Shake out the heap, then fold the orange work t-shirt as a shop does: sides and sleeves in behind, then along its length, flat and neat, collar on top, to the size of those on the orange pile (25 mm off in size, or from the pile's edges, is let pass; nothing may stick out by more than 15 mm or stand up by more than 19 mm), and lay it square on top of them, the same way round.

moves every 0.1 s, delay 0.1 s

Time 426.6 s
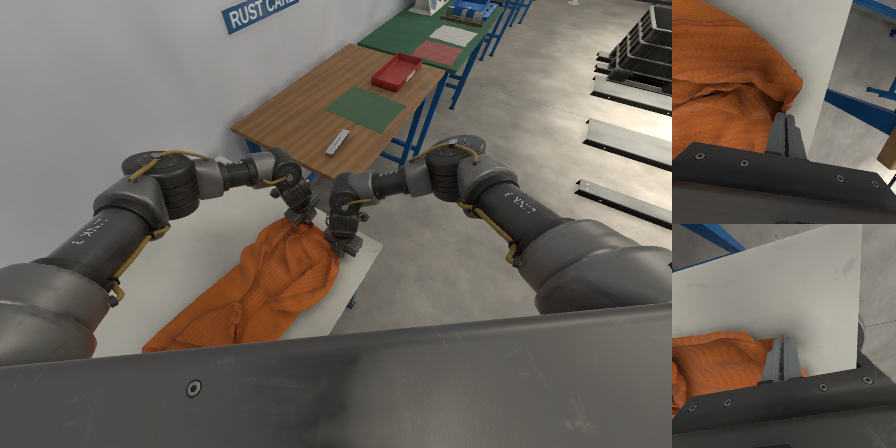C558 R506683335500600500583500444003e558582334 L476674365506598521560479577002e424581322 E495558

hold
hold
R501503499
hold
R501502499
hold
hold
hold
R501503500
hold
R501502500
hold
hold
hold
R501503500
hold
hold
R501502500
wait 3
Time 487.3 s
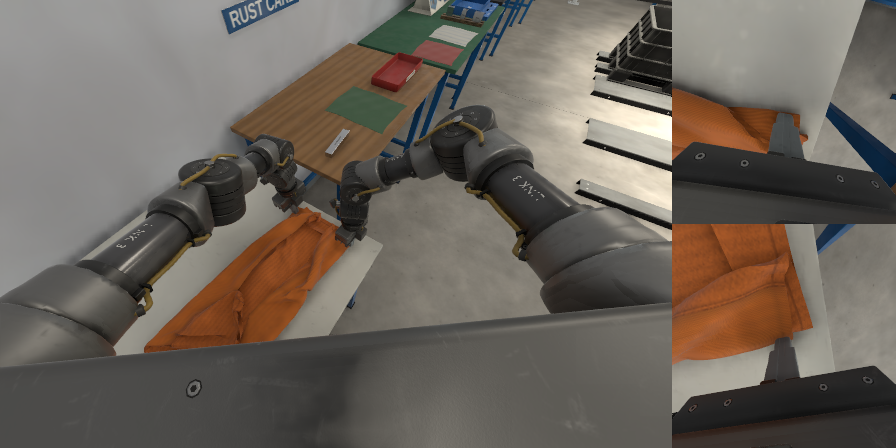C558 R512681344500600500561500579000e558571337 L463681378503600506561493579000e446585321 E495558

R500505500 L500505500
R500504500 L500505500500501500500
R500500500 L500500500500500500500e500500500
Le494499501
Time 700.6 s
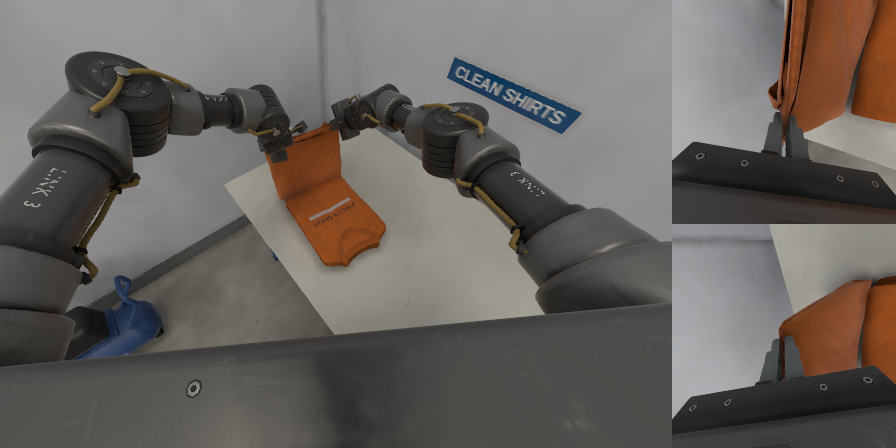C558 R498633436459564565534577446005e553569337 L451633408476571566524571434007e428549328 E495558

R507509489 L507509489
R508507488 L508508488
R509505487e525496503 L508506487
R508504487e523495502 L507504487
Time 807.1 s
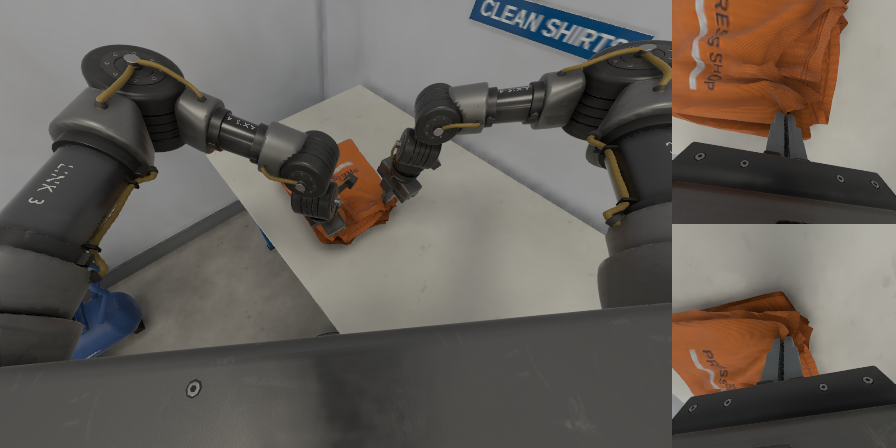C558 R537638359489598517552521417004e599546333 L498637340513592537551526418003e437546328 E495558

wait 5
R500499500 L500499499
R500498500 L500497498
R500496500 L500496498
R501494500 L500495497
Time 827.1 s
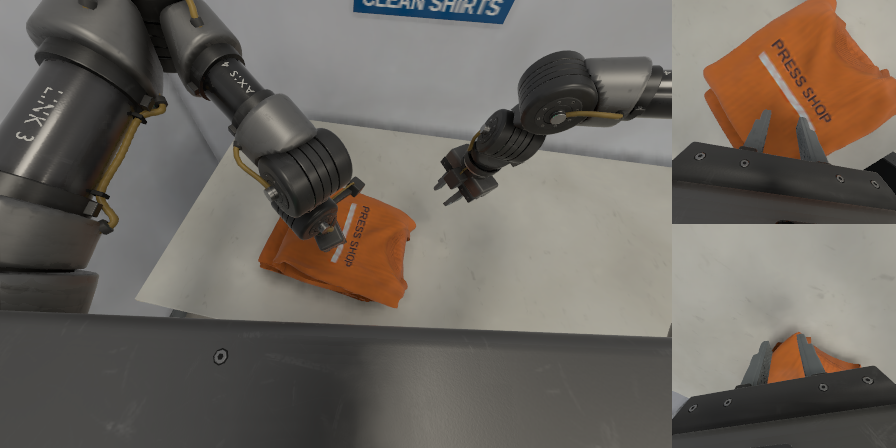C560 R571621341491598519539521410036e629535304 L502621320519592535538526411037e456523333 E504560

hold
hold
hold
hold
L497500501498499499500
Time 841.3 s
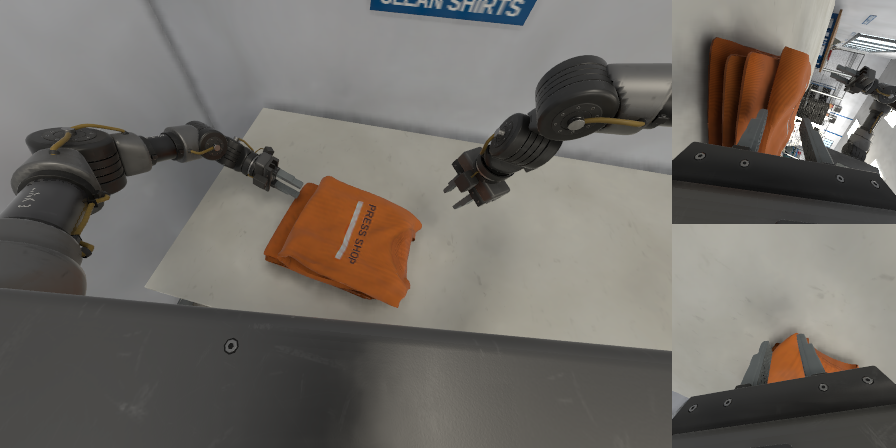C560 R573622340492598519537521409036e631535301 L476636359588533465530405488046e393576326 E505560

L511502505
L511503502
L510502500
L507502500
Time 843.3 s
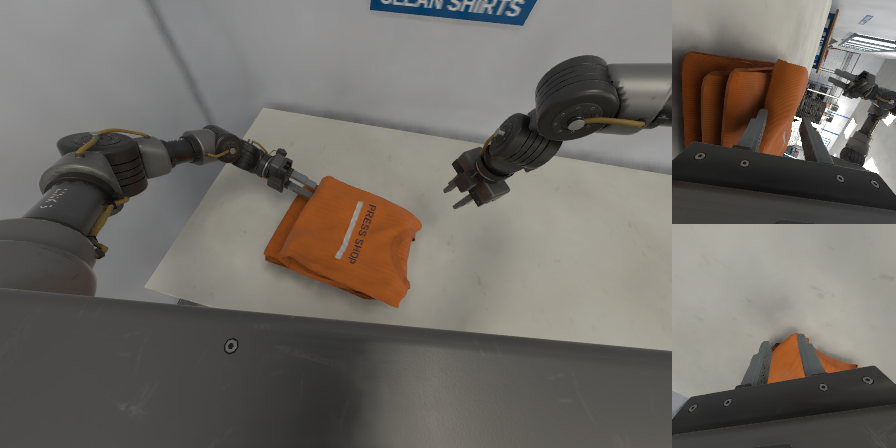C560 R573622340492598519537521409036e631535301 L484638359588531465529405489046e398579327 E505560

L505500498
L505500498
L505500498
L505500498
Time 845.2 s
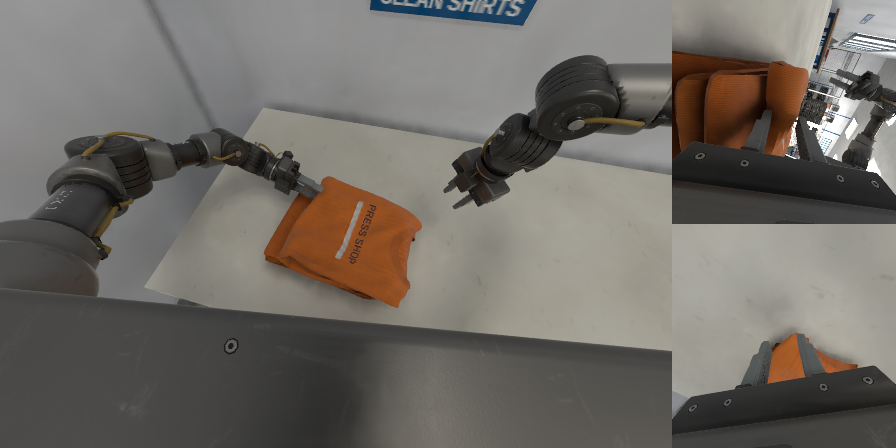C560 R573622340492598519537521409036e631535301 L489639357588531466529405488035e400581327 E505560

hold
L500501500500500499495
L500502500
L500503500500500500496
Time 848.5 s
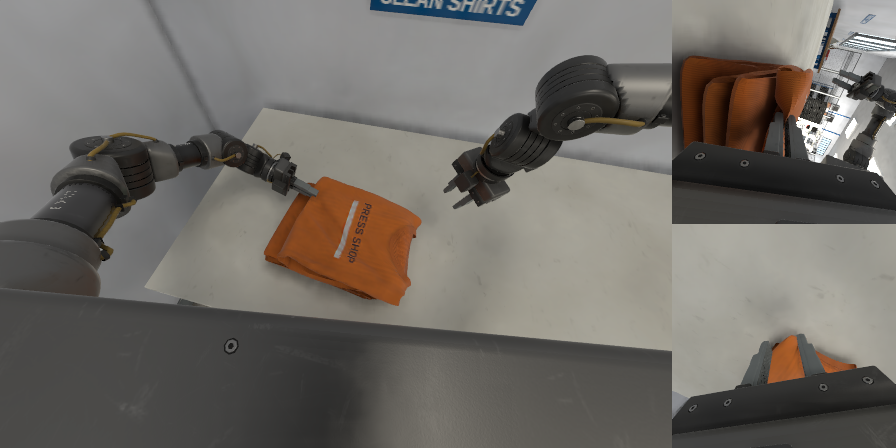C560 R573622340492598519537521409036e631535301 L486642358588531465529405488005e400581327 E505560

L495500502
L495500502
L494500502
L494500502
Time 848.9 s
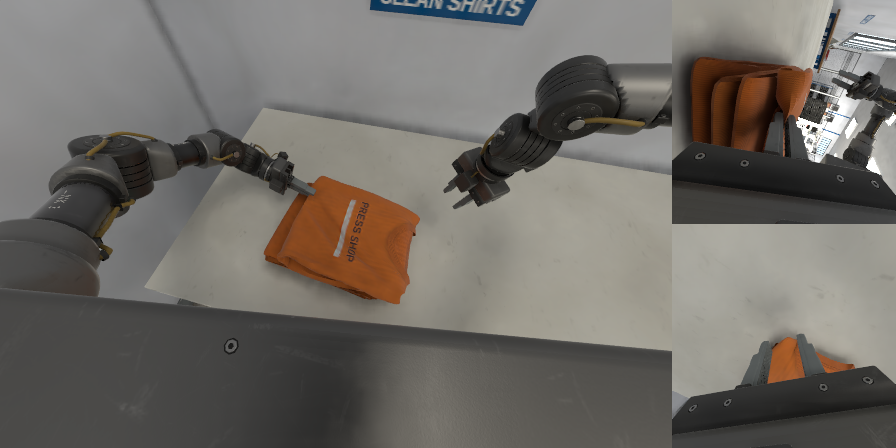C560 R573622340492598519537521409036e631535301 L484642359588531465529405488005e400580327 E505560

L494500502
L494500502
L494500503
L494500503
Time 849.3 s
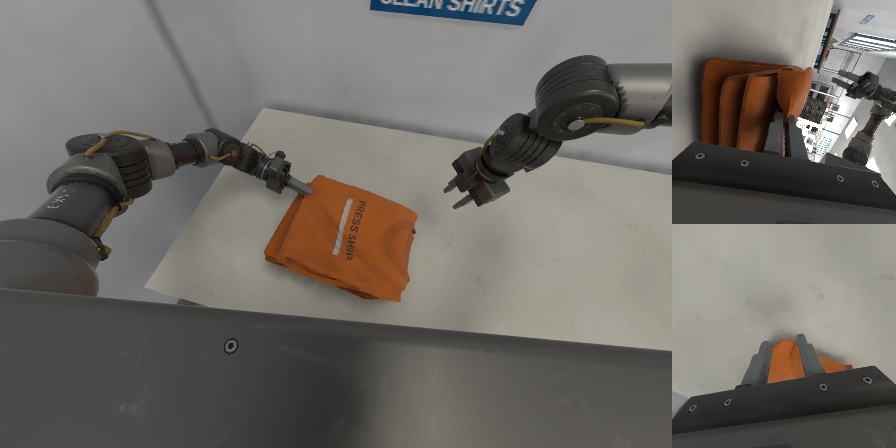C560 R573622340492598519537521409036e631535301 L482642360588531465529405488005e400580328 E505560

L495499502
hold
hold
L499500500
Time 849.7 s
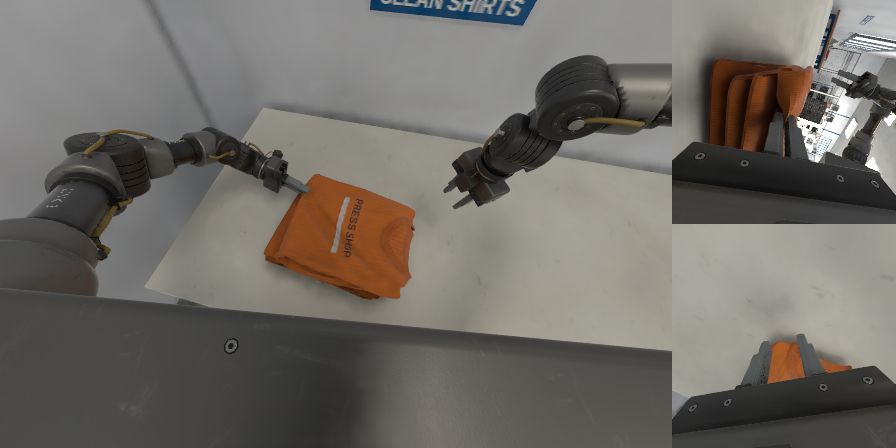C560 R573622340492598519537521409036e631535302 L480642361588531465529405488005e399580328 E505560

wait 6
L499501501
hold
L498501501499500500500
L497501501
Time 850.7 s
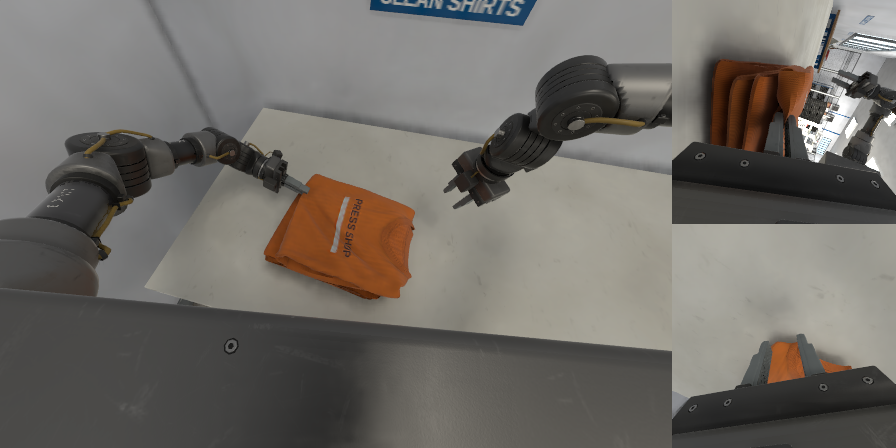C560 R573622340492598519537521409036e631535301 L480642361588531465529405489005e400580328 E505560

hold
L498501500
hold
hold
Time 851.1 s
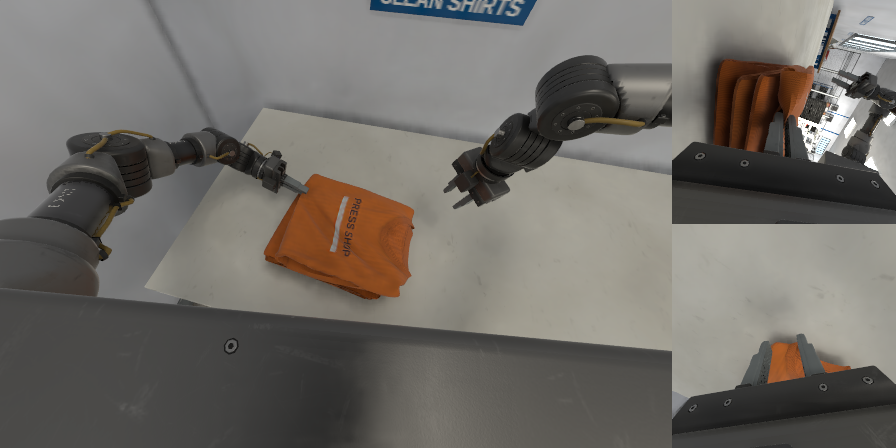C560 R573622340492598519537521409036e631535301 L479642361588531465529405489005e400580328 E505560

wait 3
L500499500500499500509
L501498500500499500510
L501497499501500500508
L502496499501500500510
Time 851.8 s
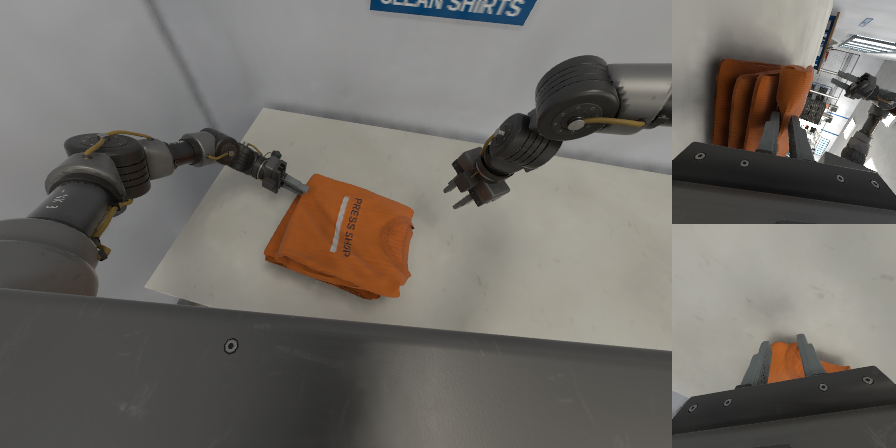C560 R573622340492598519537521409036e631535301 L479642361589531465529405489014e399580327 E505560

L502495499
L502494499500500500521
L501495500
L500496501500500500509
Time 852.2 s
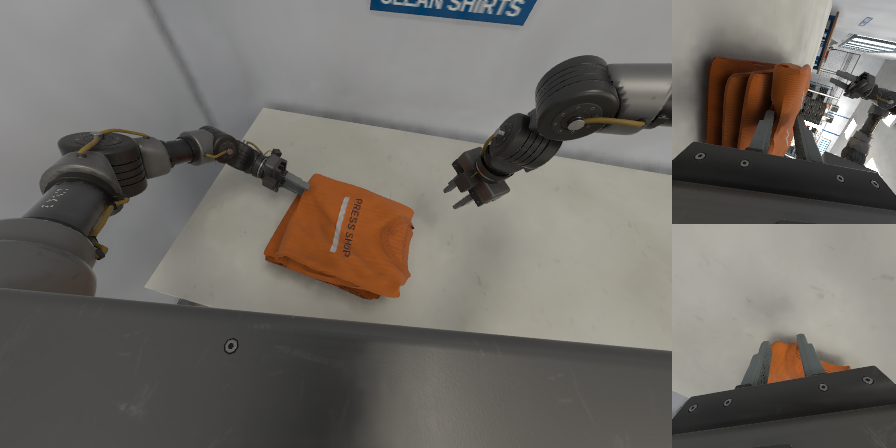C560 R573622340492598519537521409036e631535302 L480640361589531466529405489034e398579327 E505560

L497497501
L494497502500500500504
L491498503
L489498504
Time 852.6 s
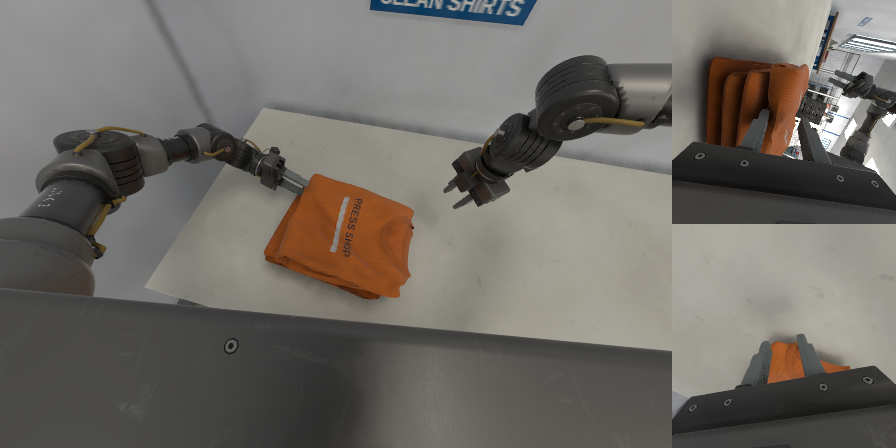C560 R573622340492598519537521409036e631535301 L478639362589531466529405489041e397578327 E505560

L487498503
L487497502
L488496500
L489496499500500499503
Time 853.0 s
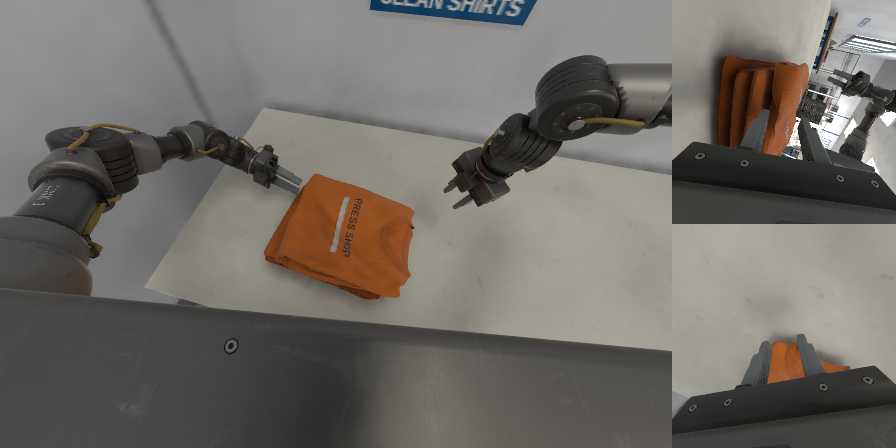C560 R573622340492598519537521409036e631535301 L473637363589531466529405489041e395576327 E505560

L491497498
L493498498500500500500
L496498499
hold
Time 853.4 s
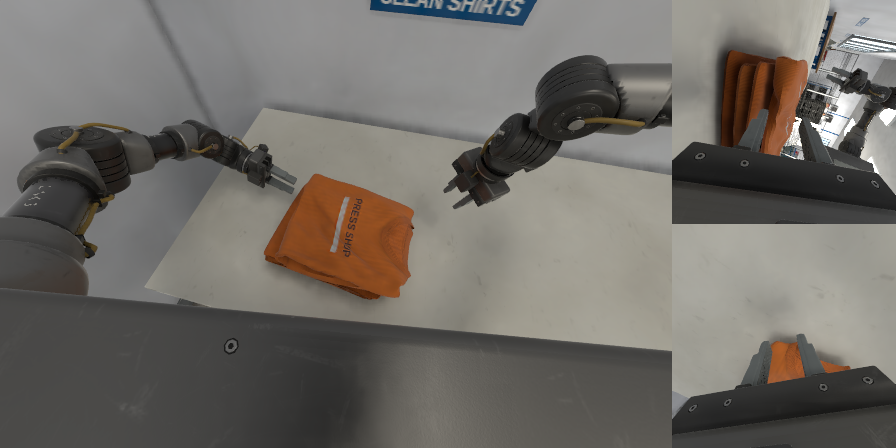C560 R573622340492598519537521409036e631535301 L470636362589531466529405489044e393575326 E505560

hold
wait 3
L499500496
L497499493
L494498488
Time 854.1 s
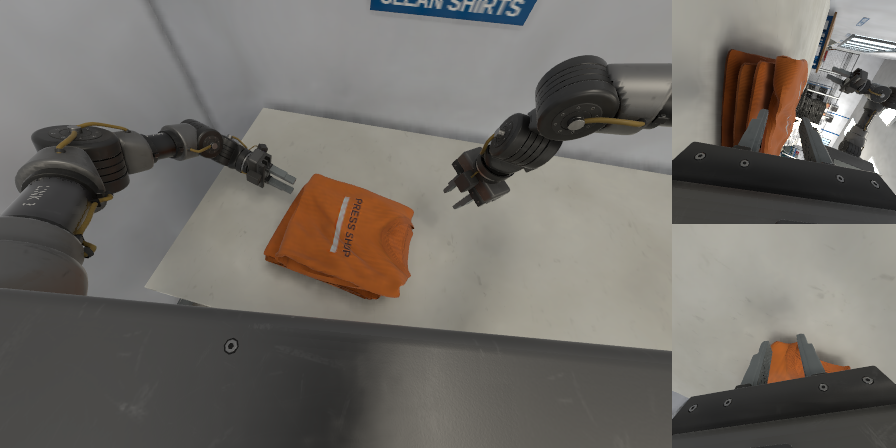C560 R573622340492598519537521409036e631535301 L469636361589531466529405489044e391575325 E505560

L492498484
L491498480
L491498478
L491498476500501500500
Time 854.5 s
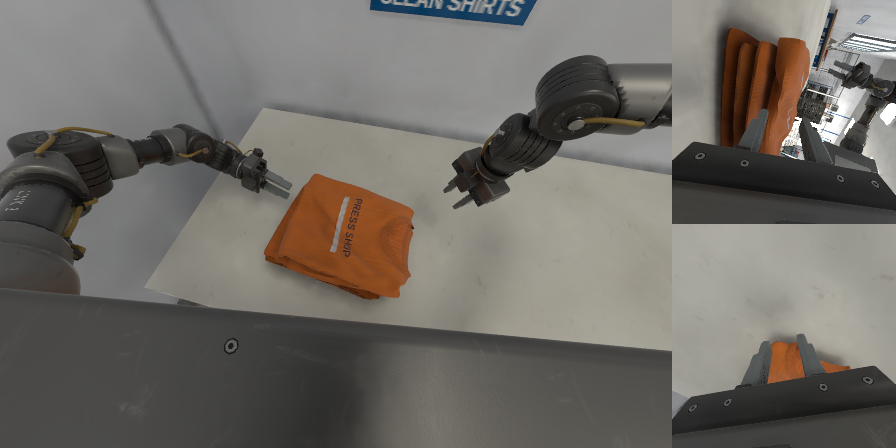C560 R573622340492598519537521409036e631535301 L466636354589531466529405489044e383574320 E505560

L492498476
L492499476
L493500475
L493500474
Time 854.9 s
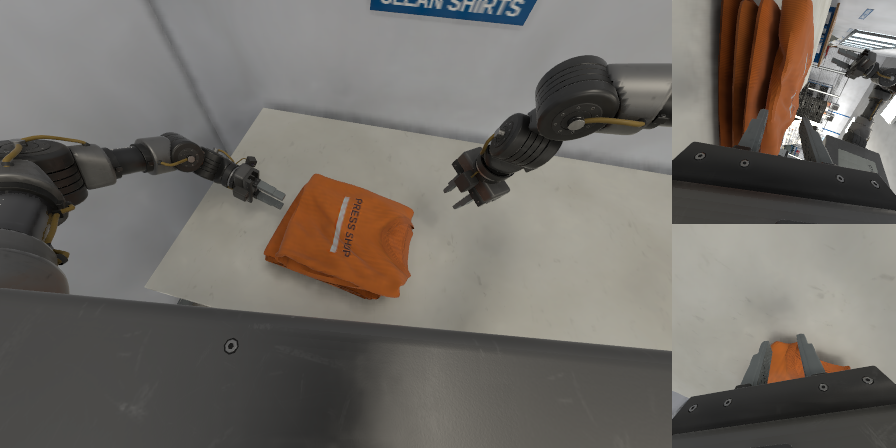C560 R573622340492598519537521409036e631535301 L463635344588531465529405488044e375574314 E505560

L494500474
L494501474
L495501475
L495501476
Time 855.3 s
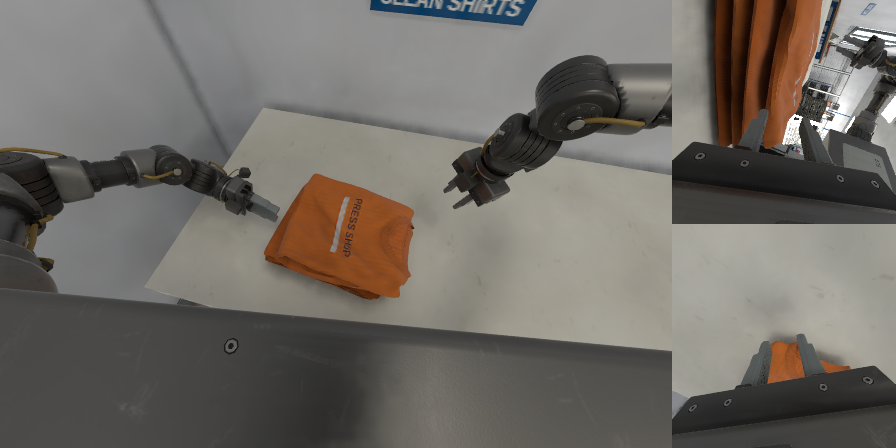C560 R573622340492598519537521409036e631535301 L460636334588531465529405488044e369574308 E505560

L497502477
L501503480
L506504483e496501496
L507504487
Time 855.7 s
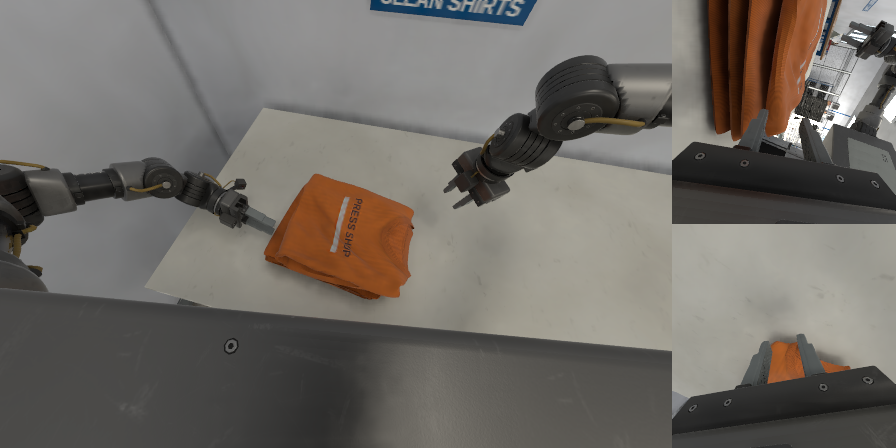C560 R573621340492598519537521409036e631535302 L460636325588531465529405488044e365574304 E505560

L506503492
L503502496
hold
hold
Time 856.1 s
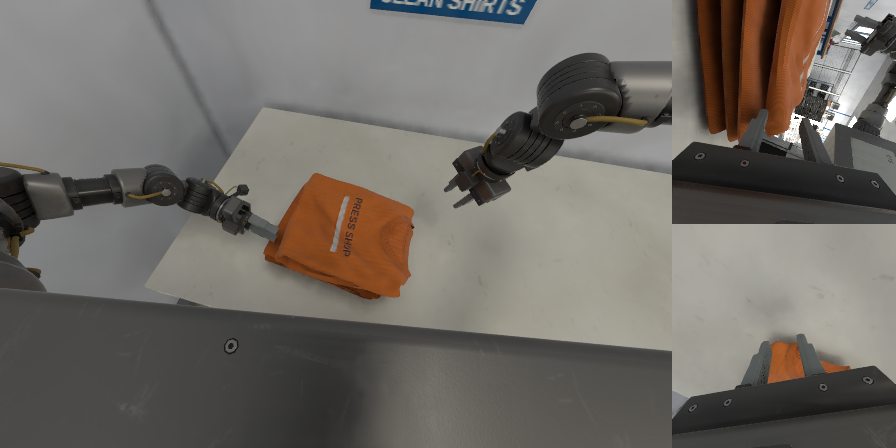C560 R573621340492598519537521409036e631535301 L462637322588531465529405488044e365574303 E505560

hold
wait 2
L501500499
L502500498
L502500497
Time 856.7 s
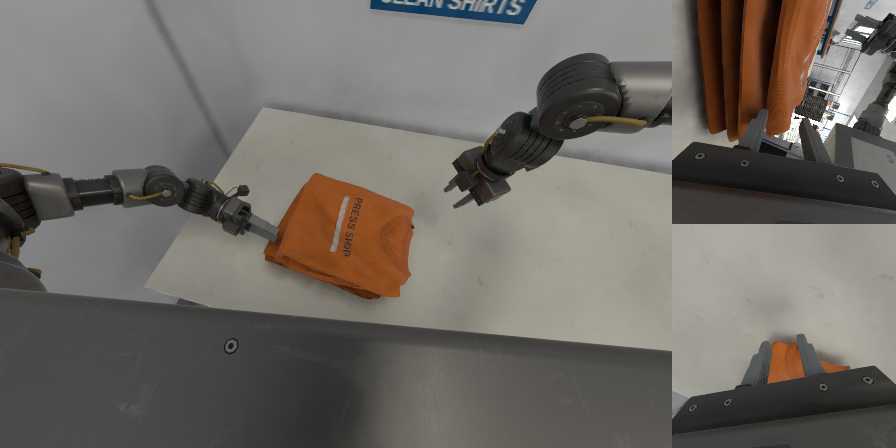C560 R573621340492598519537521409036e631535301 L462637322588531465529405488044e365575303 E505560

L503501497
L503501496
L504501496
L504500497
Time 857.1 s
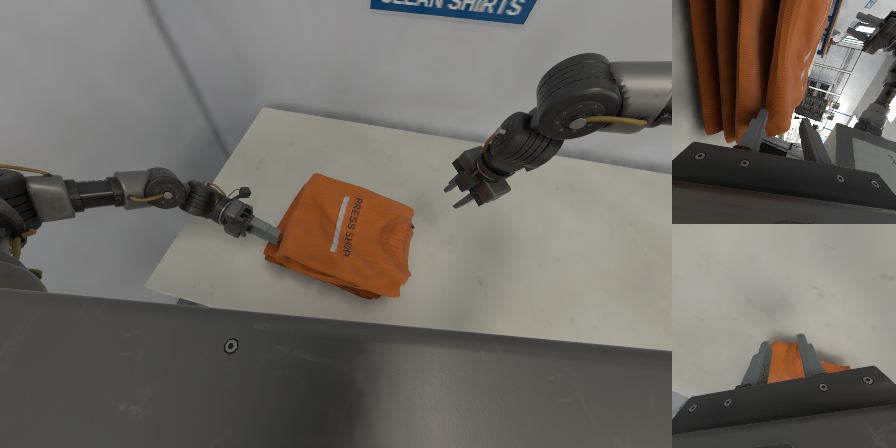C560 R573621340492598519537521409036e631535301 L464638320588531465529405488044e365575303 E505560

L504500497499500499500
L504500497
L504501497
L505500497
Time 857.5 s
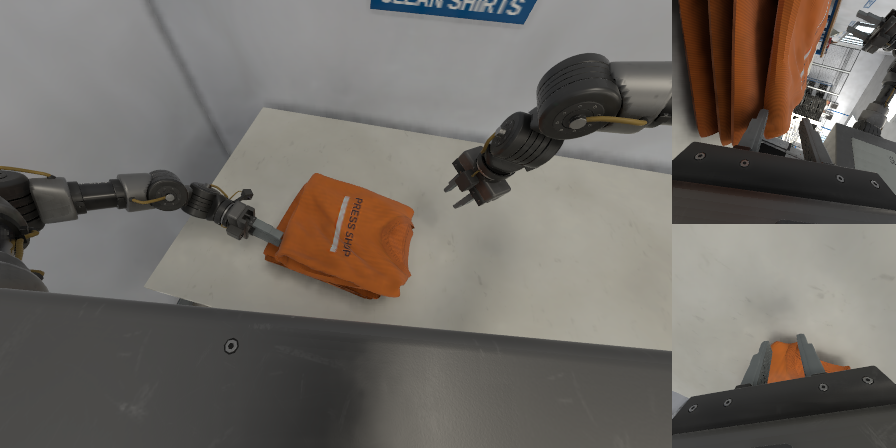C560 R573621340492598519537521409036e631535301 L465638319589530465528405489044e366576303 E505560

L505500497
L505500498
L504500498
L504500498
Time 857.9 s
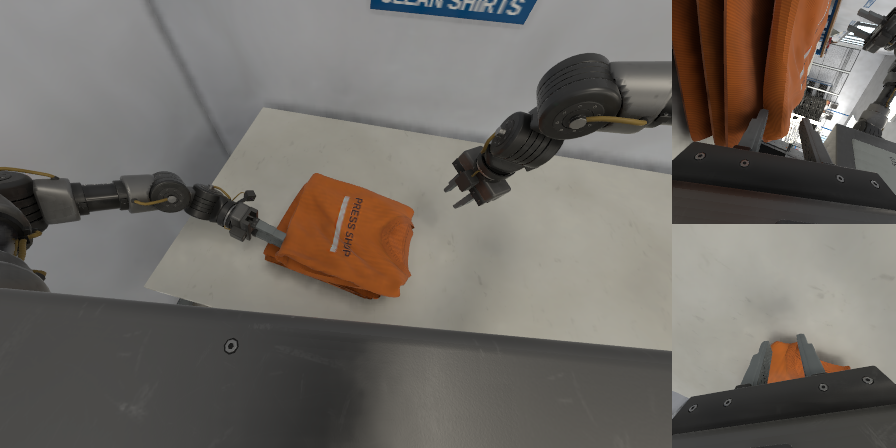C560 R573621340492598519537521409036e631535301 L467638318589530465528405489044e366577303 E505560

L505500498
L505500498
L504500498
L503500499
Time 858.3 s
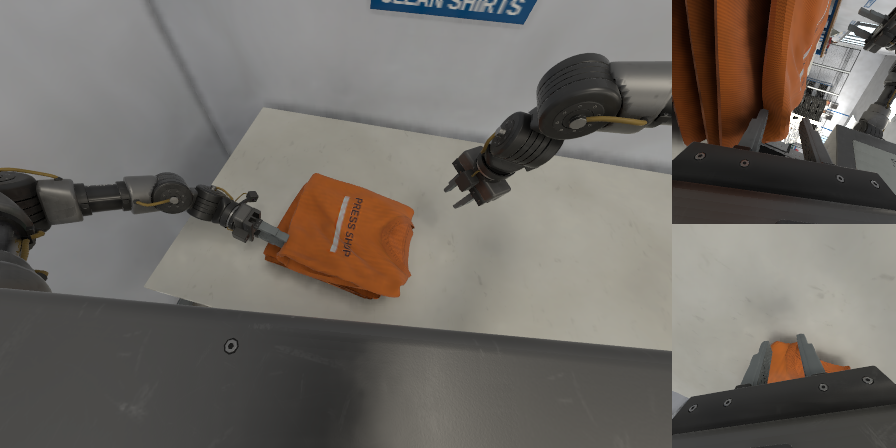C560 R573621340492598519537521409036e631535301 L469638317589530465528405489044e367577304 E505560

hold
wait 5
L501501499500500500496
L501501499500500501492
L501502499
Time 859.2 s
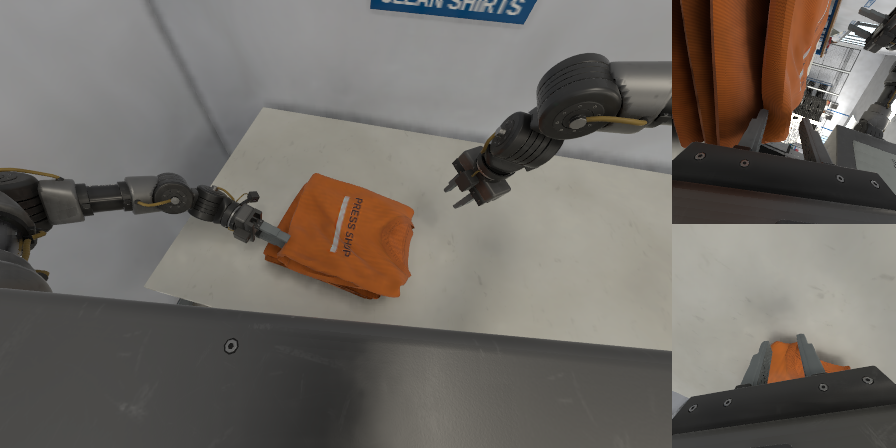C560 R573621340492598519537521409036e631535301 L470638317589530465528405489044e367578304 E505560

L501502500501500500492
L501503499
L500502499500499500496
L500502500
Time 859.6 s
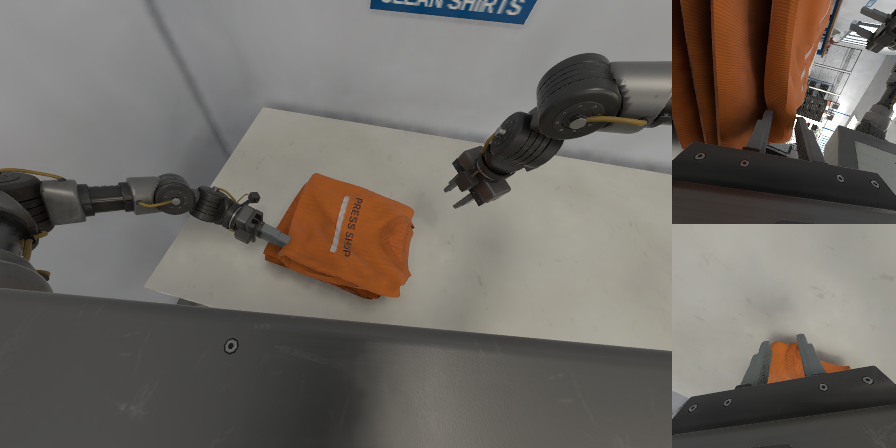C560 R573621340492598519537521409036e631535301 L470639317589531465529405488028e367578304 E505560

L500501500500500500496
L500501500
L500502500500500500497
hold
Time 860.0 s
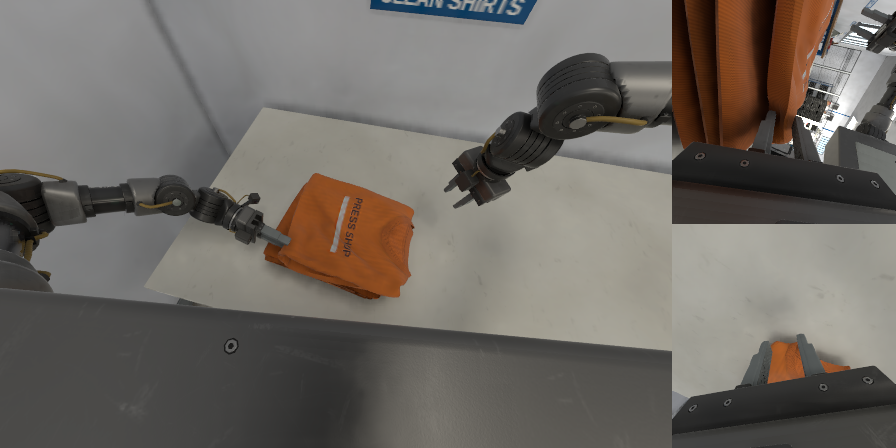C560 R573621340492598519537521409036e631535301 L470640317589531466529405489021e367579304 E505560

L500502500500500500496
hold
L499501500500500500495
L499502500
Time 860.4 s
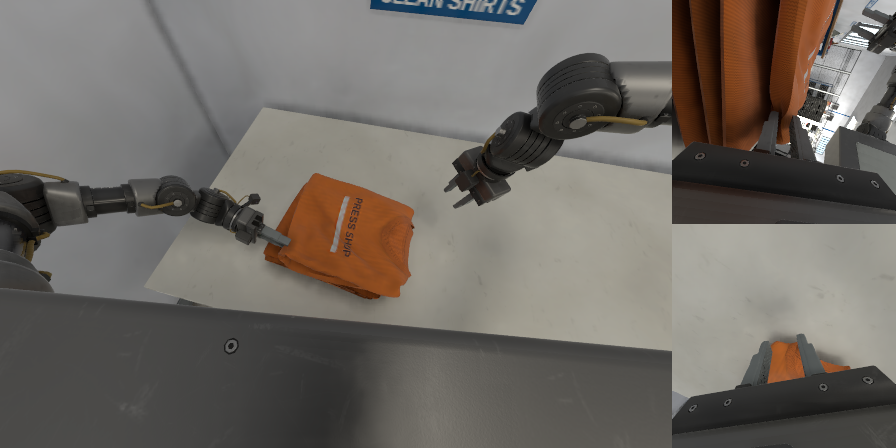C560 R573621340492598519537521409036e631535301 L470640317589531466529405489012e368579304 E505560

L499502500500500500497
L500502500
L500502500500500500497
L499502500
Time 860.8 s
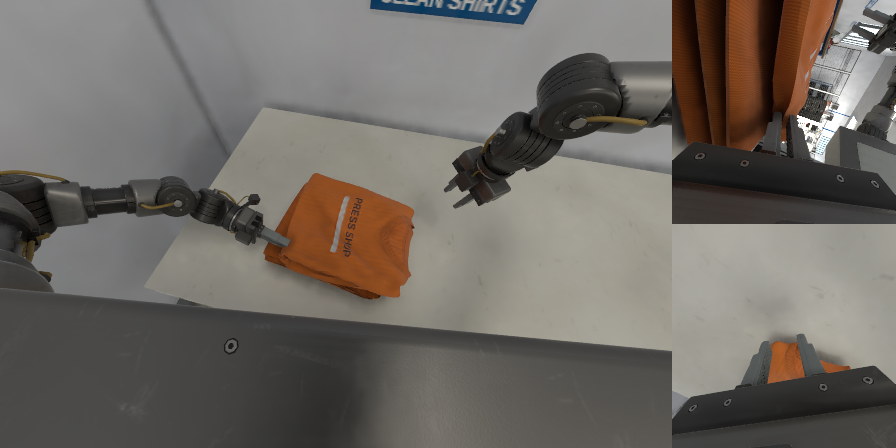C560 R573621340492598519537521409036e631535301 L470641317589531466529405489004e368579304 E505560

hold
L499502500
hold
hold
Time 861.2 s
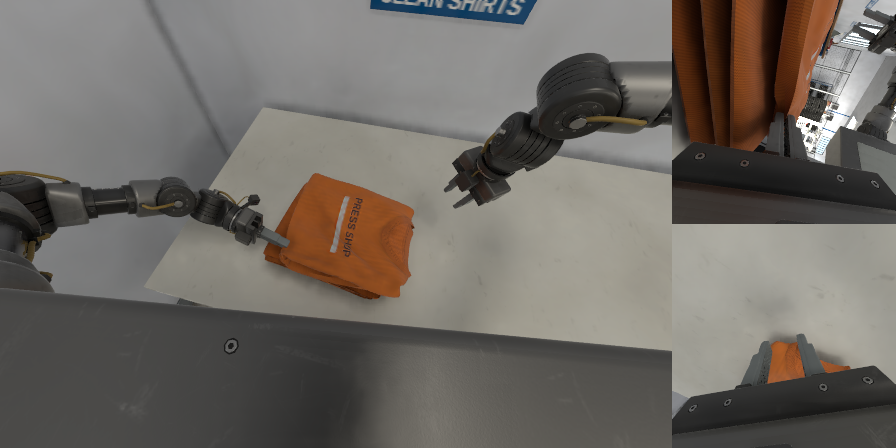C560 R573621340492598519537521409036e631535301 L469642317589531466529405489004e368579304 E505560

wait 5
L500500500
L499499500
L498498501
L498498501500500501500
L497498502
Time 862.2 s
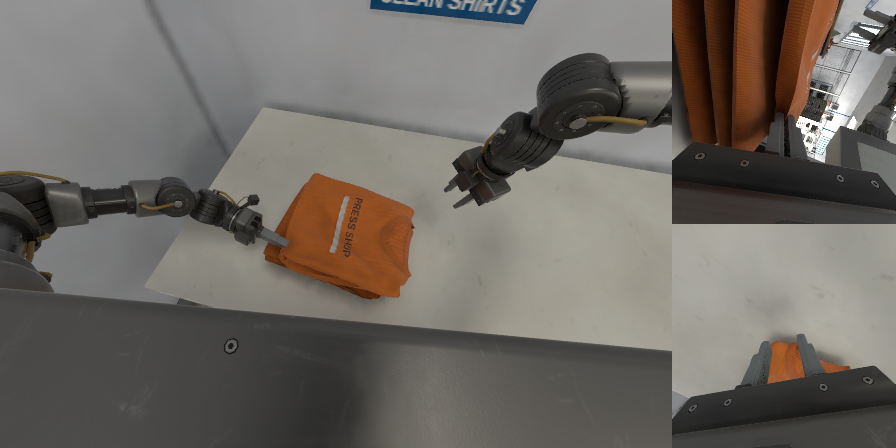C560 R573621340492598519537521409036e631535301 L468641318589531466529405489004e367579304 E505560

L496499502
L495500502
L496500501
L496500502
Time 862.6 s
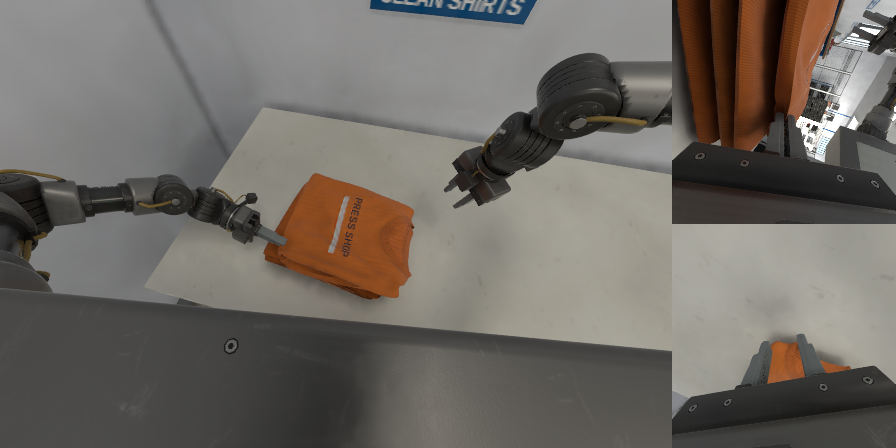C560 R573621340492598519537521409036e631535301 L467641318588531466529405489004e367578304 E505560

L496500502
L495500502
L495500502
L495500503
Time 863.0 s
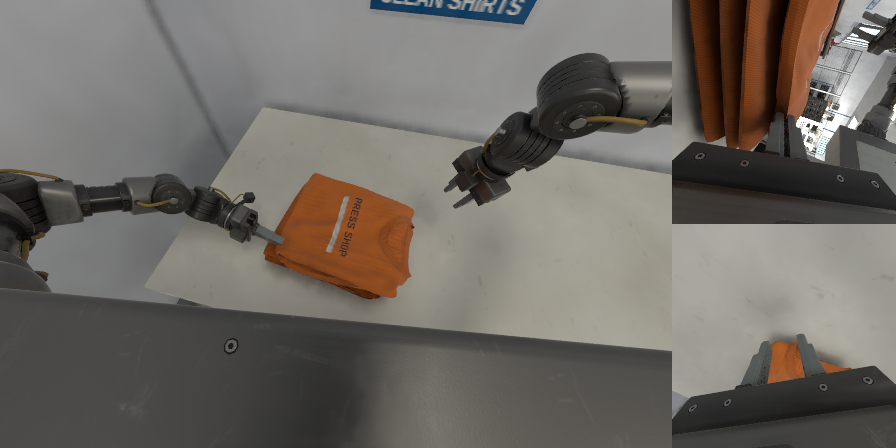C560 R573621340492598519537521409036e631535301 L465641319588531466529405489004e366577303 E505560

L495500503
L495500503
L495500502
L494500502
